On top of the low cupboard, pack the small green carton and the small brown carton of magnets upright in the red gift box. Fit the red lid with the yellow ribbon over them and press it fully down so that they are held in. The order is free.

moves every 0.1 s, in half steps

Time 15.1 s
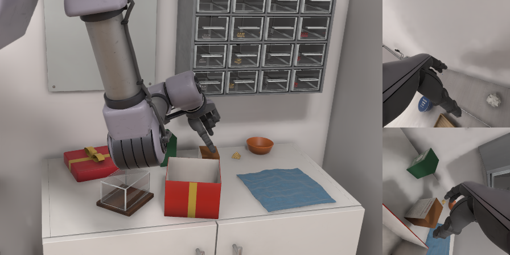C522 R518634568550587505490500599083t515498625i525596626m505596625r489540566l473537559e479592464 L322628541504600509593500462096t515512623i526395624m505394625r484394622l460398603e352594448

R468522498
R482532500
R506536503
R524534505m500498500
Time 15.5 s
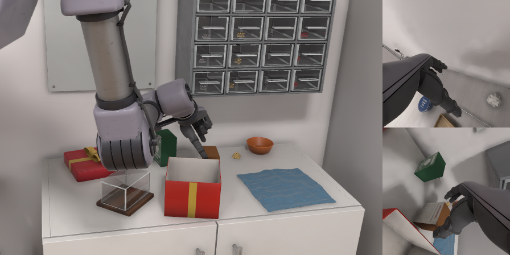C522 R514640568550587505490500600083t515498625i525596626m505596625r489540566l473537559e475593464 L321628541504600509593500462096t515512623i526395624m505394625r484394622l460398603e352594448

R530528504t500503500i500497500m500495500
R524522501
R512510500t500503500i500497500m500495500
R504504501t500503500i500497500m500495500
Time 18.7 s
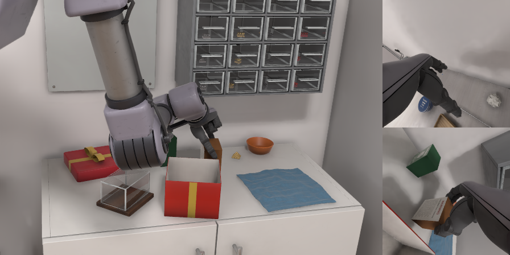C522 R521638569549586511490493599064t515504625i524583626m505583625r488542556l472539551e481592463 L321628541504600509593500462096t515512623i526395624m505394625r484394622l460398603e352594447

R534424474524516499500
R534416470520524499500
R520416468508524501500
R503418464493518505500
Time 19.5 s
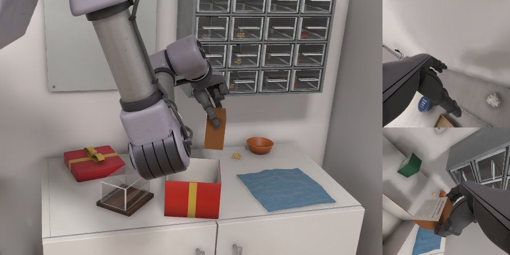C522 R520611552546589500503499600064t515504625i524583626m505583625r488542556l472539551e490590452 L321628542504600509593500462096t515512623i526395624m505394625r484394622l460398603e352594447

R468512417493494495500
R476524418499498494500
R486526434
R492524449500502498500
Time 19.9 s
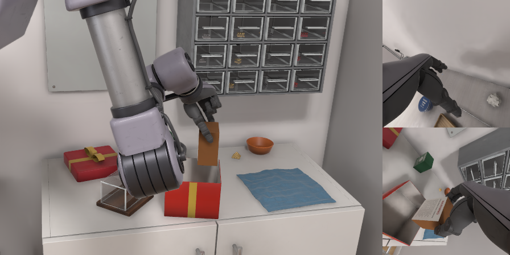C522 R516615538549587500501499600064t515504625i524583626m505583625r488542556l472539551e488589436 L321628541504600509593499462096t515512623i526395624m505394625r484394622l460398603e352594448

R494516465498502498500
R496508481
hold
hold
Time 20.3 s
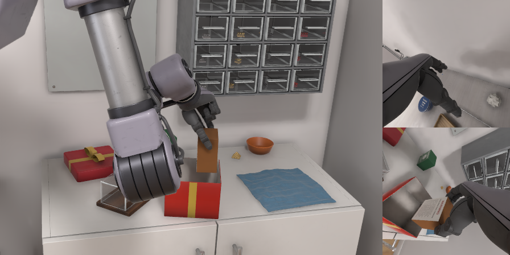C522 R515617533550587499502500600064t515504625i524583626m505583625r488542556l472539551e487588431 L321628541504600509593500462096t515512623i526395624m505394625r484394622l460398603e352594448

hold
R500520500
R502542502500500502500
R502564502
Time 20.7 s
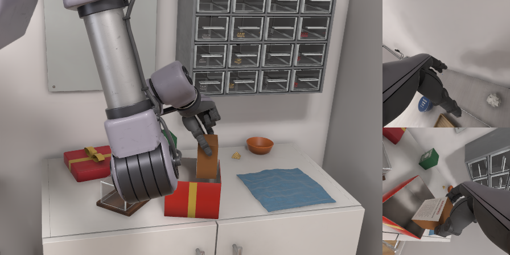C522 R515623534549587499502500600064t515504625i524583626m505583625r488542556l472539551e486589431 L321628541504600509593500462096t515512623i526395624m505394625r484394622l460398603e352594448

R501570504502498502500
R499572504
R500568502
R500558500
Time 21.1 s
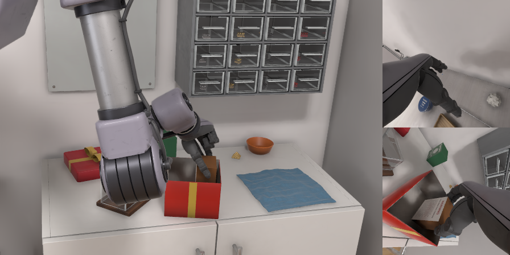C522 R516637534549587499502500600064t515504625i524583626m505583625r488542556l472539551e481590431 L321628541504600509593500462096t515512623i526395624m505394625r484394622l460398603e352594447

R500546500
R500532500
R500520502t500509500i500495499m500496499l500501500
R500512500t500503500i500498500m500499500
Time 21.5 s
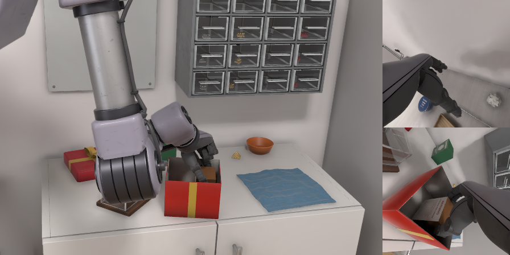C522 R515644534549587500502500600064t515503624i524583625m505583625r488542556l472540551e479590432 L321628541504600509593500462096t515512623i526395624m505394625r484394622l460398603e352594447

Rt500499500i500501500m500501500l500499500
Rl500499500
Ri500501500m500501500
Rt500499500i500501500m500501500
Rt500497500i500503500m500503500
hold
Rt500499500i500503500m500503500r500499501l500500501
R500498500t500501500i500504500m500504500r500499505l500499504
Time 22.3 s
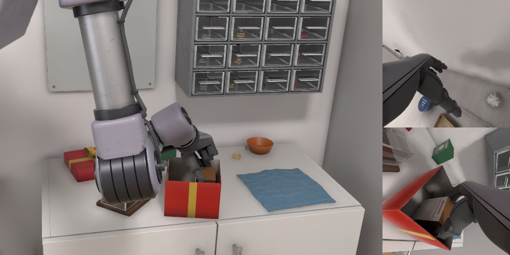C522 R515644534549587500502500600074t515499624i524588626m505588625r488542557l473539552e479590432 L321628541504600509593500462096t515512623i526395624m505394625r484394622l460398603e352594447

R500480500t500503500r500499505l500498505
R500456502t500501500i500504500m500504500r500499506l500499505
R497430508502498500500t500496500i501506500m500506500r500499505l500500504
R490418517502496502500t500494500i501508500m500508500
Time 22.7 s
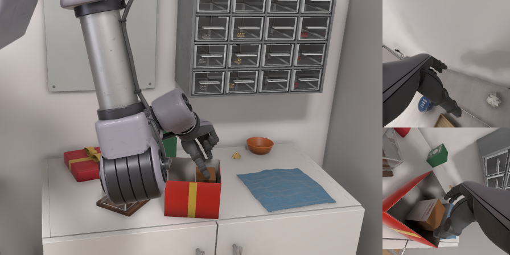C522 R515634535549587501501499600081t515498624i525595626m505594625r489540565l473538558e481590431 L321628541504600509593500462096t515512623i526395624m505394625r484394622l460398603e352594447

R472430543502488502500r500500502
R455456571504480502500i500502500l500500501
R440480587506476503500
R438494589508476503500
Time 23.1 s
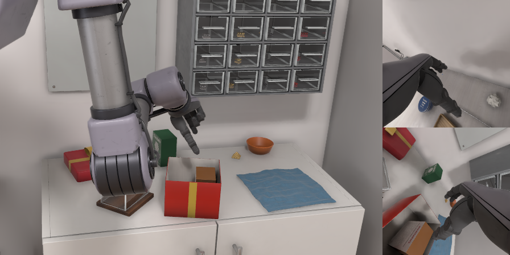C522 R505626550546588510487496599089t515495624i525598626m505599625r489540566l473538559e476593441 L321628541504600509593500462096t515512623i526395624m505394625r484394622l460398603e353594447

R438500589508476503500
R438500591508474503500
R438498593508474503500
R440500589507474505500
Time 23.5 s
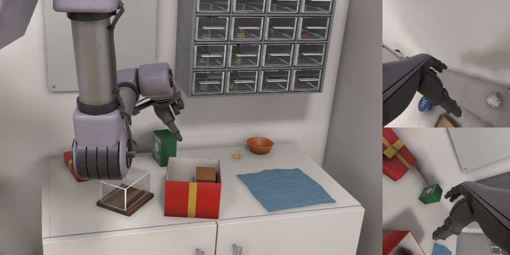C522 R494626566543588521472491596089t515495624i525598626m505599625r489540566l473538559e465595456 L321628541504600509593500462096t515512623i526395624m505394625r484394622l460398603e353594447

R442506589507474505500
R445514584507476505500
R453530571508480503500
R463544554506484503500
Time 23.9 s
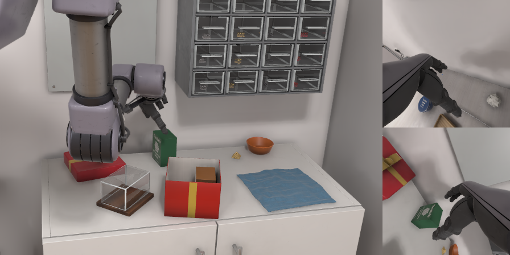C522 R481630585535588532455485588089t515495624i525598626m505599625r489540566l473538559e460593470 L321628541504600509593500462096t515512623i526395624m505394625r484394622l460398603e353594447

R478548533
R487542521502496500500
R493526507
hold
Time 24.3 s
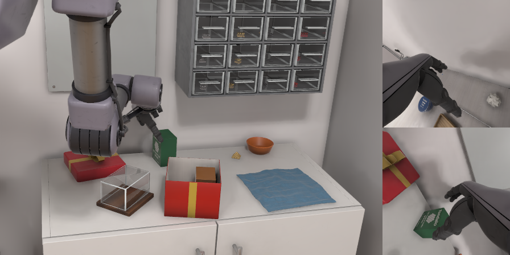C522 R479637589534588534453484587089t515495624i525598626m505599625r489540566l473538559e459592475 L321628541504600509593500462096t515512623i526395624m505394625r484394622l460398603e352594447

hold
hold
R513512508
R525526513
R534534518
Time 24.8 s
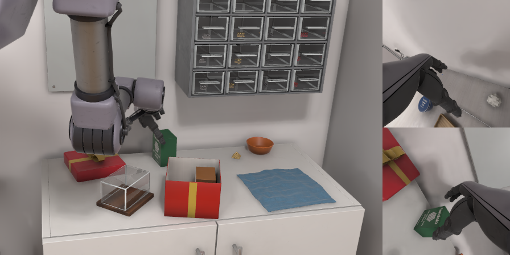C522 R481639591534588534453484587089t515495624i525598626m505599625r489540566l473538559e461591476 L321628541504600509593500462096t515512623i526395624m505394625r484394622l460398603e352594447

R534536516t500502500i500499500m500498500
R530532516t500505500i500496500m500494500
R523524511t500505500i500496500
R511512507t500505500i500496500m500495500
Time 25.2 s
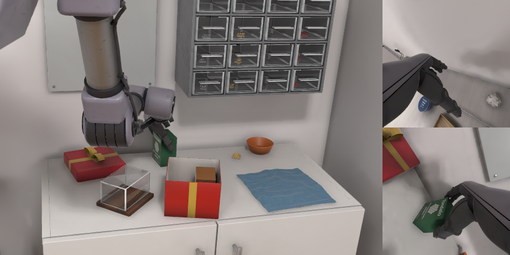C522 R487646594534588534453484587080t515499624i525595626m505594625r489540566l473538559e465590481 L321628541504600509593500462096t515512623i526395624m505394625r484394622l460398603e352594447

Rt500505500i500496500m500495500
R500500500t500505500i500496500m500495500
Rt500505500i500496500m500495500
Rt500505500i500496500m500495500
